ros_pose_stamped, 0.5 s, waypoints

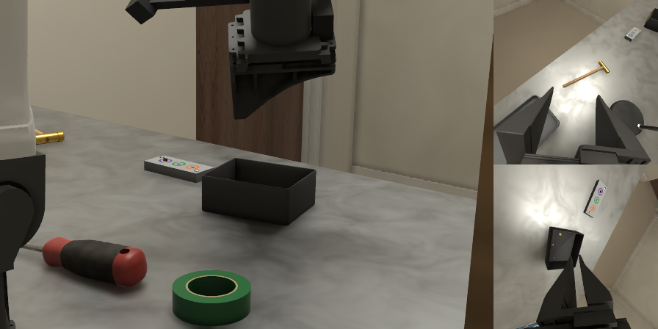R 408 -227 114, 37 28 -89, 60 65 46, 12. L 369 315 118, 58 -50 -65, -72 -68 -12, 75. Camera -179 -813 291, 69 67 -28, 70 -71 2
right_pose: {position: {x: 0.4075, y: -0.2270, z: 0.1144}, orientation: {x: 0.363, y: 0.901, z: 0.205, w: 0.123}}
right_gripper: {position: 0.0125}
left_pose: {position: {x: 0.3688, y: 0.3149, z: 0.1180}, orientation: {x: 0.824, y: -0.380, z: 0.404, w: 0.116}}
left_gripper: {position: 0.0750}

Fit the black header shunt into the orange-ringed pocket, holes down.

right_pose: {position: {x: 0.4294, y: -0.1210, z: 0.1044}, orientation: {x: 0.103, y: 0.974, z: 0.092, w: 0.179}}
